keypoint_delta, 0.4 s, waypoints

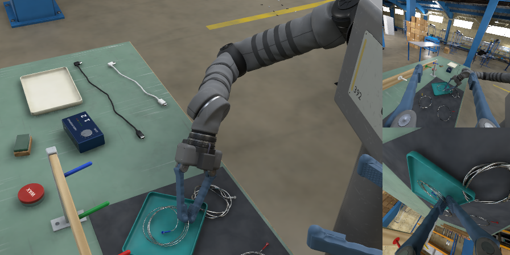R -8 773 635, -20 76 -62, 85 45 28, 0. L 191 406 360, -76 7 64, 64 -8 77, 124. Camera 1660, 0 63 78, 100 0 0

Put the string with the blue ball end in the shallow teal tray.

R500500500479489492521512507
